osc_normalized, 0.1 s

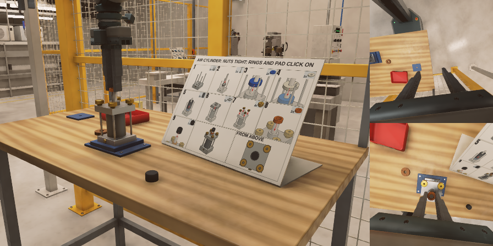R 485 -228 1021, 0 0 -100, -3 -100 0, 25. L 560 383 1296, -1 0 -100, -1 100 0, 70. Base. Camera -100 -953 1140, 76 60 -24, 62 -79 -1

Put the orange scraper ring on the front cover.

[-0.003, 0.001, -0.049, 0.000, 0.000, 0.000, 1.00, 0.000, 0.000, 0.000, 0.000, 0.000, 0.000, -0.10, 0.000, 0.000, 0.000]
